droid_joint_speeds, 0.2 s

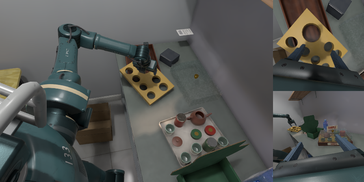R joints 0 40 29 88 -58 90 -77, 418 -377 866, 42 90 -7, 91 -42 8, 110. L joints 83 108 -98 109 -119 69 81, 296 633 784, 15 42 -90, 95 -32 1, 87. Torso joints 265. Base. Camera 270 -51 1479, -2 61 -79, 100 7 2

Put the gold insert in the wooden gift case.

[0.00, 0.00, 0.00, 0.00, 0.00, 0.00, 0.00, 0.00, -0.05, -0.22, -0.03, -0.09, -0.09, 0.28, 0.76, 0.21, 0.000, 0.000, 0.000, 0.00]
